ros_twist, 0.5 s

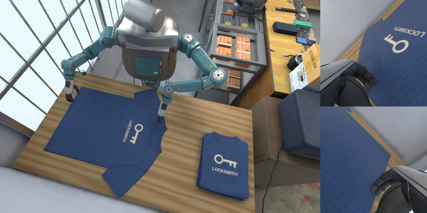R 393 -482 41, 0 0 -100, 99 -15 0, 54, tips 15 12 124, 21 81 125, 4 81 126. L 483 129 41, 0 0 -100, -99 15 0, 54, tips 15 -12 124, 21 -81 126, 4 -81 125. Base. Camera 970 125 1045, -49 -1 -87, -9 99 4

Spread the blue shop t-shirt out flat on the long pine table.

right_twist: {linear: {x: 0.000, y: -0.001, z: -0.010}, angular: {x: 0.00, y: 0.00, z: 0.00}}
right_gripper: {position: 0.054}
right_thumb: {thumb_x: 0.000, thumb_y: 0.000, thumb_z: 0.000}
right_index: {index_x: 0.000, index_y: 0.000, index_z: 0.000}
right_middle: {middle_x: 0.000, middle_y: 0.000, middle_z: 0.000}
left_twist: {linear: {x: 0.000, y: -0.002, z: -0.008}, angular: {x: 0.00, y: 0.00, z: 0.00}}
left_gripper: {position: 0.054}
left_thumb: {thumb_x: 0.000, thumb_y: 0.000, thumb_z: 0.000}
left_index: {index_x: 0.000, index_y: 0.000, index_z: 0.000}
left_middle: {middle_x: 0.000, middle_y: 0.000, middle_z: 0.000}
cmd_vel: {linear: {x: 0.000, y: 0.000}, angular: {z: 0.000}}
